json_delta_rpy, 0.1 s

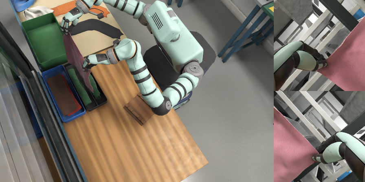R 651 -161 1161, 53 13 -84, 81 21 55, 0, tips 13 33 105, 18 42 105, 4 42 105. L 652 53 1162, 56 -11 -82, -80 15 -57, 0, tips 17 -37 104, 20 -44 106, 4 -38 104. Base. Camera 741 506 1938, -27 -31 -91, -87 49 8

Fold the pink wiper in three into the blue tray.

{}
